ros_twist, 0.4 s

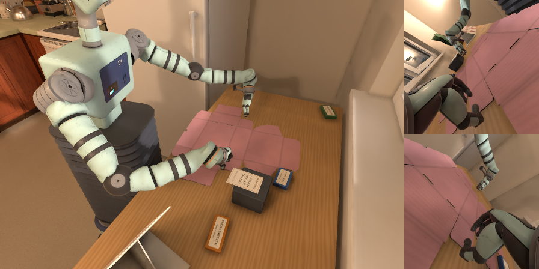R 550 -61 811, 19 13 -97, 26 95 18, 10, tips 15 23 91, 14 56 92, 5 36 62. L 594 302 809, 14 -17 -97, -3 98 -18, 11, tips 14 -23 90, 14 -56 92, 5 -36 62. Base. Camera 621 -710 1497, -20 75 -63, 97 24 -2

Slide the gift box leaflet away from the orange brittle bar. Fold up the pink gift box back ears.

right_twist: {linear: {x: 0.002, y: 0.001, z: -0.051}, angular: {x: 0.00, y: 0.00, z: 0.00}}
right_gripper: {position: 0.011}
right_thumb: {thumb_x: 0.000, thumb_y: 0.000, thumb_z: 0.000}
right_index: {index_x: 0.000, index_y: 0.000, index_z: 0.000}
right_middle: {middle_x: 0.000, middle_y: 0.000, middle_z: 0.000}
left_twist: {linear: {x: -0.001, y: -0.001, z: -0.051}, angular: {x: 0.00, y: 0.00, z: 0.02}}
left_gripper: {position: 0.011}
left_thumb: {thumb_x: 0.000, thumb_y: 0.000, thumb_z: 0.000}
left_index: {index_x: 0.000, index_y: 0.000, index_z: 0.000}
left_middle: {middle_x: 0.000, middle_y: 0.000, middle_z: 0.000}
cmd_vel: {linear: {x: 0.000, y: 0.000}, angular: {z: 0.000}}
